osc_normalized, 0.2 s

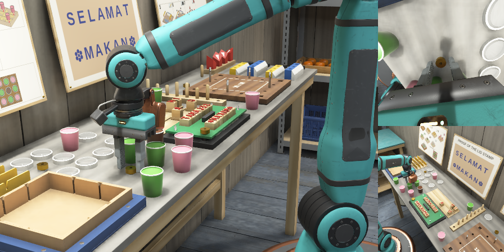R 485 250 22, 0 0 -100, 100 -6 0, 39. Camera -34 1165 455, 36 -88 -31, -93 -38 -1

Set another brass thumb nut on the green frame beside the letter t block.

[-0.005, 0.001, -0.020, 0.000, 0.000, 0.000, 0.30]
